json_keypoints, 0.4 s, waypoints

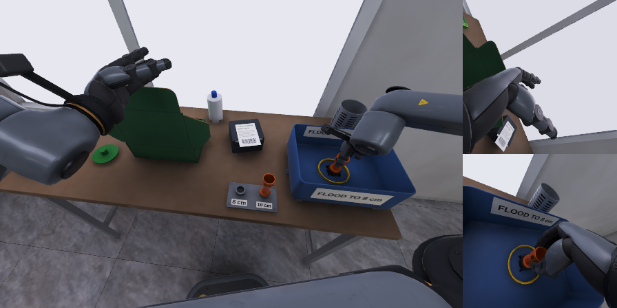R 432 -401 103, -1 0 -100, 65 -76 -1, 28, tips 16 23 123, 25 68 125, 6 68 125, -13 40 62. L 492 90 406, 51 -85 14, -84 -47 26, 96, tips 17 13 122, 29 -106 123, 6 -107 125, -18 -107 121. Base. Camera 125 -10 569, 62 -8 -78, -13 -99 0
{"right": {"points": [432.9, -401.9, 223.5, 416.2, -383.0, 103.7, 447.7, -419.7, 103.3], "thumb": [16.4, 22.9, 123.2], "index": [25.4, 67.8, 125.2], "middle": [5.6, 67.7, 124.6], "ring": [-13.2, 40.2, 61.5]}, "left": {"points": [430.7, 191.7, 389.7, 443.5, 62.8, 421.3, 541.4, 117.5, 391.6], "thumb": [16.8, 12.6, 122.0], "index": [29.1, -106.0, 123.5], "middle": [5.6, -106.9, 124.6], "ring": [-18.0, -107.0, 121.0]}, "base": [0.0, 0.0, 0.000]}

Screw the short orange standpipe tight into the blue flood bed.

{"right": {"points": [432.9, -402.4, 223.1, 435.1, -386.0, 103.1, 429.8, -418.7, 103.1], "thumb": [18.4, 38.9, 119.2], "index": [24.4, 57.0, 122.2], "middle": [5.6, 59.8, 121.5], "ring": [-13.2, 41.2, 57.8]}, "left": {"points": [431.2, 191.6, 389.6, 444.0, 62.8, 421.1, 541.9, 117.4, 391.4]}}
